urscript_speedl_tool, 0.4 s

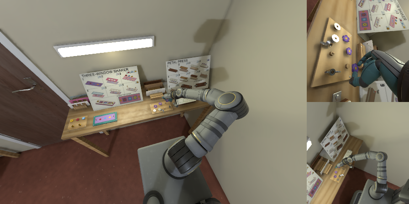R 119 680 550, 14 95 27, -89 0 45, 12, tips 14 21 90, 14 55 92, 5 37 57. Base. Camera 1543, 0 79 62, 100 0 0

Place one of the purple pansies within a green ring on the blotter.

speedl(in_tool([-0.099, -0.121, -0.007, 0.24, 0.11, 0.61]), a=5)
rq_move(224)
set_thumb([0.000, 0.000, 0.000])
set_index([0.000, 0.000, 0.000])
set_middle([0.000, 0.000, 0.000])
set_base([0.000, 0.000, 0.000])
